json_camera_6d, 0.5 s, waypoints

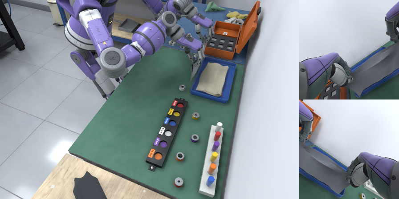R 209 -179 951, 21 73 65, 90 12 -43, 0, tips 16 42 121, 21 57 124, 4 58 124, -13 56 121. L 285 -309 1074, 21 73 65, -90 -12 43, 0, tips 16 -42 123, 21 -57 125, 4 -57 124, -13 -53 122. Base. Camera 731, 0 -68 -73
{"right": {"position": [0.209, -0.179, 0.951], "rotation": [0.390, -0.671, 0.631, 0.896, 0.121, -0.426], "gripper": 0.000, "thumb": [0.016, 0.042, 0.121], "index": [0.021, 0.057, 0.124], "middle": [0.004, 0.058, 0.124], "ring": [-0.013, 0.056, 0.121]}, "left": {"position": [0.285, -0.309, 1.074], "rotation": [-0.391, 0.670, -0.631, -0.897, -0.123, 0.425], "gripper": 0.000, "thumb": [0.016, -0.042, 0.123], "index": [0.021, -0.057, 0.125], "middle": [0.004, -0.057, 0.124], "ring": [-0.013, -0.053, 0.122]}, "base": [0.000, 0.000, 0.000]}

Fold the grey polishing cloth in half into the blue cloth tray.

{"right": {"position": [0.267, -0.161, 0.933], "rotation": [0.390, -0.672, 0.630, 0.896, 0.118, -0.429], "gripper": 0.000, "thumb": [0.016, 0.044, 0.121], "index": [0.020, 0.055, 0.123], "middle": [0.004, 0.058, 0.124], "ring": [-0.013, 0.057, 0.121]}, "left": {"position": [0.343, -0.290, 1.055], "rotation": [-0.391, 0.670, -0.631, -0.896, -0.120, 0.428], "gripper": 0.000, "thumb": [0.016, -0.048, 0.121], "index": [0.020, -0.051, 0.123], "middle": [0.004, -0.057, 0.124], "ring": [-0.013, -0.053, 0.122]}, "base": [0.000, 0.000, 0.000]}
